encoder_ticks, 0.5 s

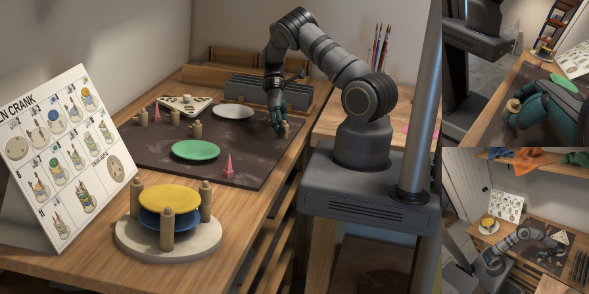R joints 26 59 -37 78 37 99 -146, 294 -260 902, -40 5 -91, 12 99 0, 22, tips 12 23 104, 17 57 105, 4 57 105. Torso joints 589. Base. Camera -5 1542 1589, 24 -89 -39, -96 -28 6
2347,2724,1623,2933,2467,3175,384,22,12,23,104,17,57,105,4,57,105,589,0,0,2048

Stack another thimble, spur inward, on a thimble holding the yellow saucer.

2305,2627,1586,2972,2444,3233,407,7,14,36,100,17,46,102,4,53,104,588,0,0,2048
